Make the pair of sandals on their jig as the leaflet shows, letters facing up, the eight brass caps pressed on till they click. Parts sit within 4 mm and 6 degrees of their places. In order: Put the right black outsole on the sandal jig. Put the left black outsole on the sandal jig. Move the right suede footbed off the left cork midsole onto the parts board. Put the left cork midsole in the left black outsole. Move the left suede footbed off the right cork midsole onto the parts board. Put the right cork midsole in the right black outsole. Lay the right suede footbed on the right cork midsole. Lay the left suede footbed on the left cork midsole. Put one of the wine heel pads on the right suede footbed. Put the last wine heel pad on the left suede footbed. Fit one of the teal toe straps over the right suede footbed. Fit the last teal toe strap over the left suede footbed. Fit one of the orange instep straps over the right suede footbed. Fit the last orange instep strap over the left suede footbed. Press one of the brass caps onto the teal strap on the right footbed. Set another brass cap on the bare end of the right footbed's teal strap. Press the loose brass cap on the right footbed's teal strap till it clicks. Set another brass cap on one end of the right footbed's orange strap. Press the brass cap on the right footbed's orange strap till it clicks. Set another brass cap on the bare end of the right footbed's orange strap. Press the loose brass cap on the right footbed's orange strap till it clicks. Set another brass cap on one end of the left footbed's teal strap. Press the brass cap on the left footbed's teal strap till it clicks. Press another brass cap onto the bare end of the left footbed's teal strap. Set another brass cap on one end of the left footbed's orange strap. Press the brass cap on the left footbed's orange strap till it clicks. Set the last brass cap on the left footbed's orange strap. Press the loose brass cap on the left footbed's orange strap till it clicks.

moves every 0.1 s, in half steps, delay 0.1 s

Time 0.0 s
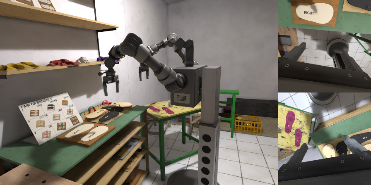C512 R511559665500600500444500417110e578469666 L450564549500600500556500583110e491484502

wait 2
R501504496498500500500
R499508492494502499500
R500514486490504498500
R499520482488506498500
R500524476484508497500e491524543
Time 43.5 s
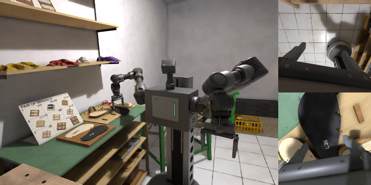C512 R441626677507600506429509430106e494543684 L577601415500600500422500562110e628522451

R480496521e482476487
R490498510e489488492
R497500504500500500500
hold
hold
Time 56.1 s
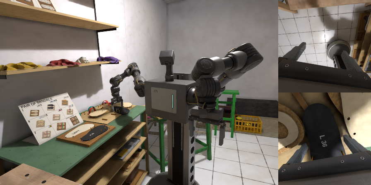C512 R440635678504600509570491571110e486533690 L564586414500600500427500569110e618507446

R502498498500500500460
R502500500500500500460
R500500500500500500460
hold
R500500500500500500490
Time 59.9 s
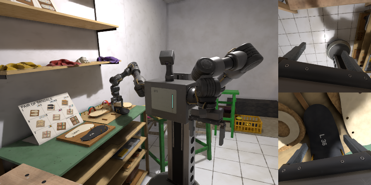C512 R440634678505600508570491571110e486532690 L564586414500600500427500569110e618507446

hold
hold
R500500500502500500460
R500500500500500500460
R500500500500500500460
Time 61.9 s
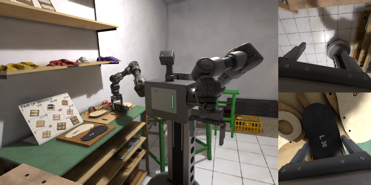C512 R440628678505599509570490571098e488529689 L564586414500600500427500569110e618507446

hold
R500480500
R500462500
R500446500
R500444498
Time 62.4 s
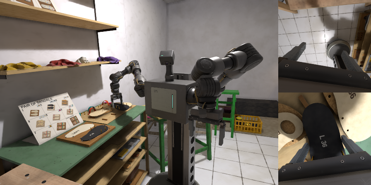C512 R440622678505600509570491571098e489525687 L564586414500600500427500569110e618507446

R502448500
R500458500
R500474500
hold
hold
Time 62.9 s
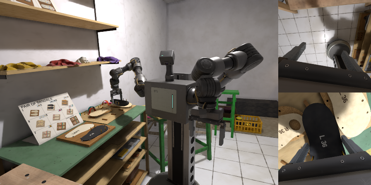C512 R440614678505600509570490571098e492520685 L564586414500600500427500569110e618507446

hold
B500500504
B500500517
B500500534
R500498498500498500500 L504500499 B500500550
R499498496 B500500561
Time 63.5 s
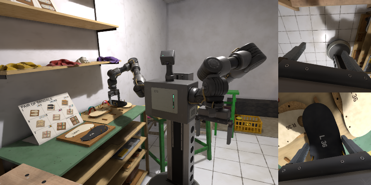C512 R431614667504600509563491577098e482520678 L578586415500600500421500562110e629507452

L504502499 B500500567
B500500567
L502500500 B500500560
B500500548
B500500534
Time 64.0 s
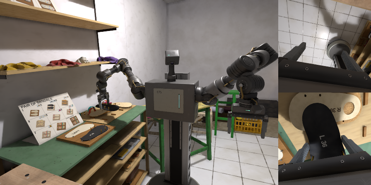C512 R413614634502599510544490589098e460520657 L614586422500600500410500543110e655507470

R502498502 L498500500 B500500516
R501498504 L494500499
hold
R500500502
L502500500
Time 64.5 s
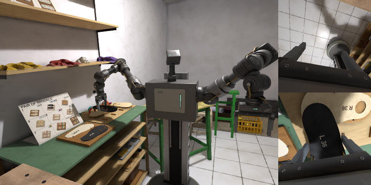C512 R411614631501600510541491591098e458520654 L617586424500600500408500540110e657507472

hold
hold
hold
R488500474500486498500
R477500445500468498500
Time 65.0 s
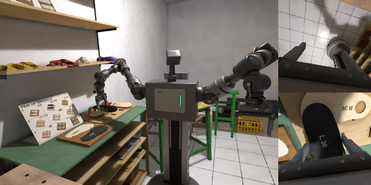C512 R411614629501600510539491592098e457520654 L617586424500600500408500540110e657507472

R464502413498452498500
R455504397499442496500
R449504386497436495500
R448504379497432495500
R448502379496432497500e420502421
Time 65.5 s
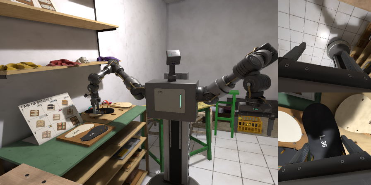C512 R400615605500600509491491599098e438521640 L617586424500600500408500540110e657507472

R446504379496432497500e424498410
R443504381494432497500
R444504379494432497500
R443508383494432497500
R443518385494432497500
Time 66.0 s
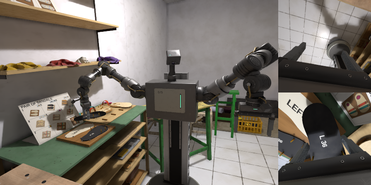C512 R385617572499600505432496573098e421524618 L617586424500600500408500540110e657507472

R447534395494436497500
R455548409494442497500
R467554435494458499500
R479548460496472499500
R489528482
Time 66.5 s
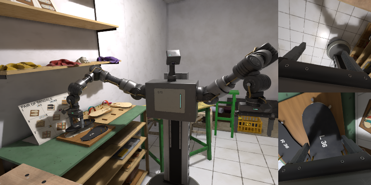C512 R377628555500600501410500544098e411531600 L617586424500600500408500540110e657507472

hold
R500498500
hold
hold
hold
R486500500500504500500
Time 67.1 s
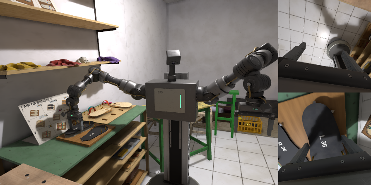C512 R377629554500600500410500543098e410532599 L617586424500600500408500540110e657507472

R472502499500508500500
R462504497500512500500
R460504499502514500500
R458504499502514500500
R458504499500514500500
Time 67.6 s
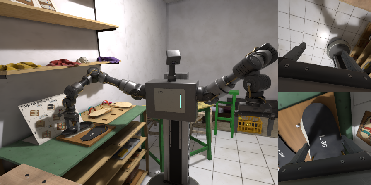C512 R369630554500600501414500550098e408533593 L617586424500600500408500540110e657507472

R458506499500514500500
R462508499500512502500
R472514499
R484520499500504500512
R494516501
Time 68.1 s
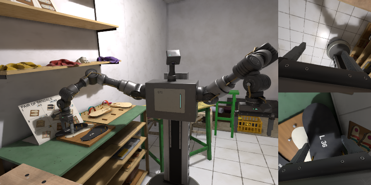C512 R360633554500600501418500558098e407537588 L617586424500600500408500540110e657507472

R500506502500500500500
R500504502
R500502502
R500488502
R500472500
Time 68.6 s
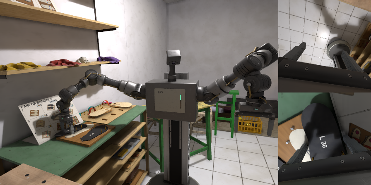C512 R360634554500600501419499558110e407537588 L617586424500600500408500540110e657507472

R500448500
R502438500
R502452500
hold
hold
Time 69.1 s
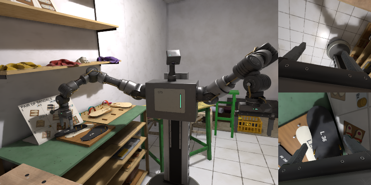C512 R360623554500600500419500558110e409531588 L617586424500600500408500540110e657507472

hold
hold
R502512500498500500500
R502526500496500501500
R502538500494500501500
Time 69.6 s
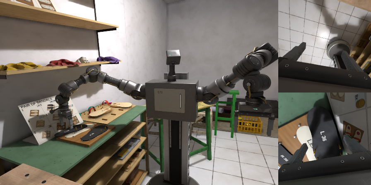C512 R360625554500600499419500558110e408533589 L617586424500600500408500540110e657507472

R498540500494500501500
R500538500
R500528500
R502516498
hold
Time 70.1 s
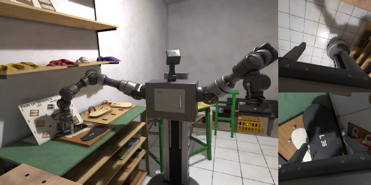C512 R360633554500600497419502558110e407537591 L617586424500600500408500540110e657507472

hold
R500498500500498500460
R500498500500498500460
R500498500500500500460
R500500500500500500460
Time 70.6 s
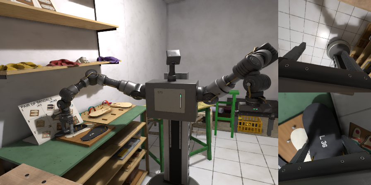C512 R360633553500600497418502557088e407537591 L617586424500600500408500540110e657507472

R500500500500500500490
R500500500500500500490
R500500500500500500490
R500500500500500500490
R500500500500500500490
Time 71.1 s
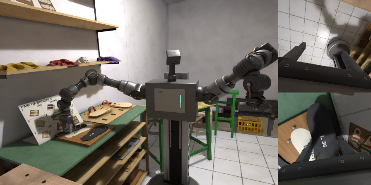C512 R360634553500600497418502557063e407537591 L617586424500600500408500540110e657507472

R500498500500500500490
R500498500500500500490
R500498500500500500490
R500500500500500500490
R500498500500500500490
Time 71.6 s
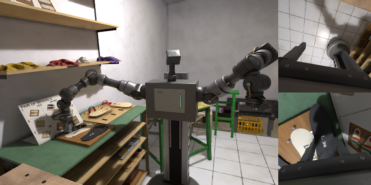C512 R360634553500600497418502558059e407537591 L617586424500600500408500540110e657507472

R500498500500500500490
R500498500500500500490
R502498500500500500490
R502498500500500500490
R502498502500500500490
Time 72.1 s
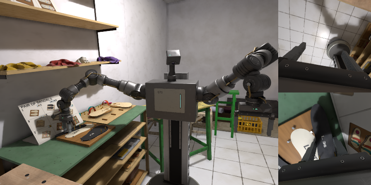C512 R360633553500600496418502558051e407537591 L617586424500600500408500540110e657507472

R500500502500500500490
R500500500500500500490
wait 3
R500498500
hold
hold
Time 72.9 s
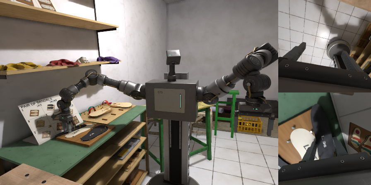C512 R360634554500600496418502558050e407537591 L617586424500600500408500540110e657507472

R500490500
R500480500
R502468500
R502462500
R502470500
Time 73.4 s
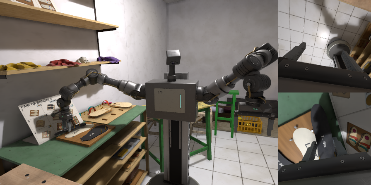C512 R360628553500600496418502558050e408534591 L617586424500600500408500540110e657507472

hold
hold
hold
R500498500
R512494500500496500500
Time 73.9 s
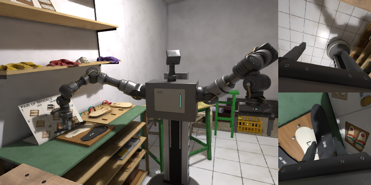C512 R360627553500600496418502558050e408534591 L617586424500600500408500540110e657507472

R532486502502492500500
R554488503504486501500
R570494504504480501500
R570506504504478501500
R554520503502484500500
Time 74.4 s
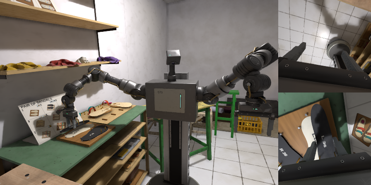C512 R373626554498600498411499546050e411530599 L617586424500600500408500540110e657507472

R532522502502492500500
R514514500
hold
hold
hold
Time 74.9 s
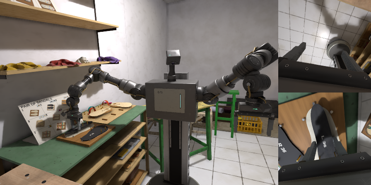C512 R376629554498600499410499544050e411531600 L617586424500600500408500540110e657507472

hold
R500512500
R500522502
R500528502
R500524500500500502540
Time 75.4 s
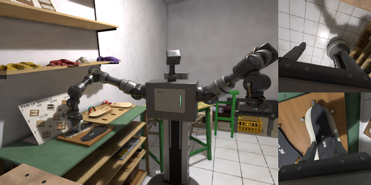C512 R376633554498600499410499544050e410533600 L617586424500600500408500540110e657507472

R502516500500500502540
R502504500500500500540
R502504500500500500540
R500504498500500500534
hold
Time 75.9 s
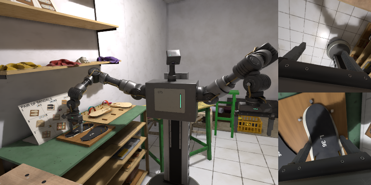C512 R376634555498600499410499544109e409534600 L617586424500600500408500540110e657507472

R504504499
hold
R502502498
R502488498
R500472500
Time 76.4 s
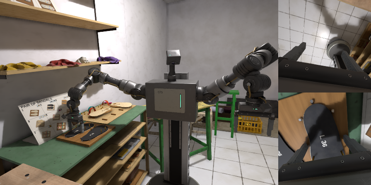C512 R376634554498600499410499544110e409534600 L617586424500600500408500540110e657507472

R500448500
R500438500
R500452500
hold
hold
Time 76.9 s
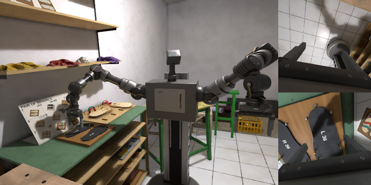C512 R376623554497600499410498544110e412528601 L618586424500600500408500540110e657507472

hold
R500500500
R506494513500500500495e502504514
R512484537500502500500
R518480570500504500500
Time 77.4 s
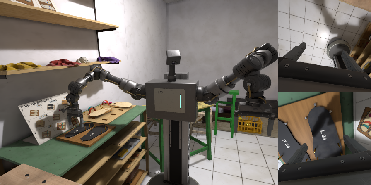C512 R377622557498600499410499544105e413528604 L617586424500600500408500540110e657507472

R526482598500506500500
R533488617502508498500
R535492624502508498500
R535492628502508498500
R536490630500508498500
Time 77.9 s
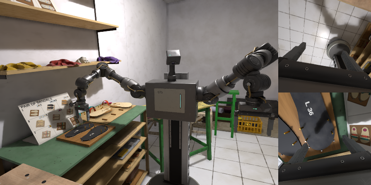C512 R385619588498600499413499550105e425524626 L617586424500600500408500540110e657507472

R536490630500510498500
R536494632500510498500
R534496630502508500500
R535498628502508500500
R537498628502508498500
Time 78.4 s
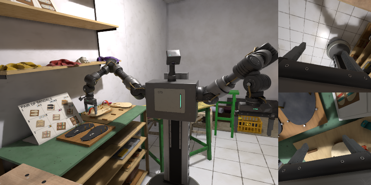C512 R394618619498600499417499556105e443518643 L617586424500600500408500540110e657507472

R536500630500508498500
R534500630500508498500
R534500630502508500500
R535500626502508500500
R532502619502508500500
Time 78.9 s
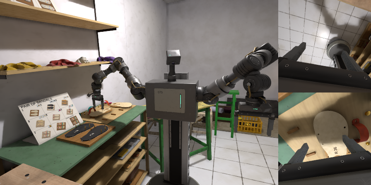C512 R401618648499600500421500561105e458517652 L617586424500600500408500540110e657507472

R528510598502508498500e527514523
R518524572
R511526541
R503516519
R501504504
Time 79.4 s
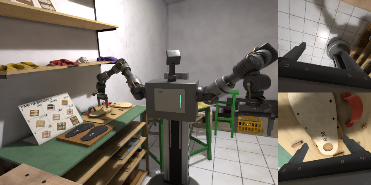C512 R406622664500600500423500564105e461521656 L617586424500600500408500540110e657507472

hold
hold
R500512500
R498524498
R499536496
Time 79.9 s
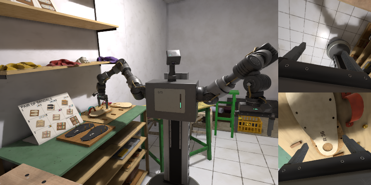C512 R406624664500600501423499564105e461522657 L617586424500600500408500540110e657507472

R501538496498502500500
R502532500
R502526500
R500514500
hold
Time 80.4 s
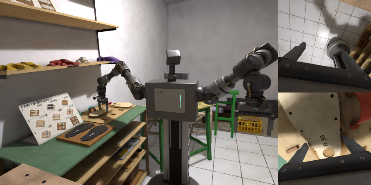C512 R406631664500600500424500565105e459527659 L617586424500600500408500540110e657507472

hold
R500502500500500500460
R500502500500500500460
R500502500500500498460
R498502500500500498490
